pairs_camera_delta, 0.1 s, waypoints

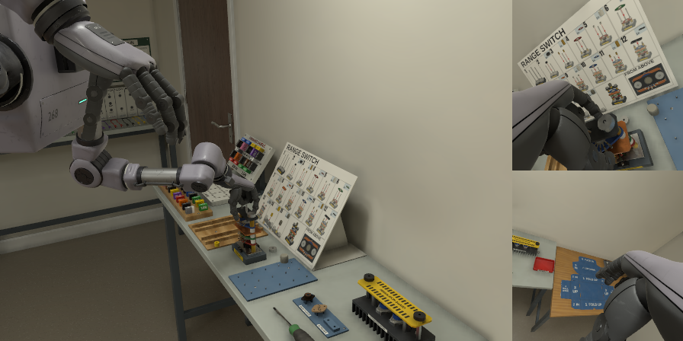R -156 -50 620, 4 94 34, 99 0 -12, 96, tips 15 -12 123, 26 105 124, 5 106 125, -16 106 122, -40 102 103. L -35 125 1446, 5 93 36, -74 28 -61, 27, tips 15 -18 124, 23 -78 126, 5 -43 74, -11 -40 66, -27 -38 59. Base. Camera 752, -4 -94 -33

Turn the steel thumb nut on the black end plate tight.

R: position x=-1 y=+0 z=-2 rotation rx=-0.1 ry=+0.0 rz=+0.0 | L: position x=+2 y=+2 z=-6 rotation rx=-0.1 ry=+0.8 rz=+0.3 grip=-15 thumb thumb_x=+0 thumb_y=+0 thumb_z=+0 index index_x=-2 index_y=+18 index_z=-4 middle middle_x=+0 middle_y=+0 middle_z=+0 ring ring_x=+0 ring_y=+0 ring_z=+0 little little_x=+0 little_y=+0 little_z=+0 | base forward=+0 left=+0 turn_left=+0.0
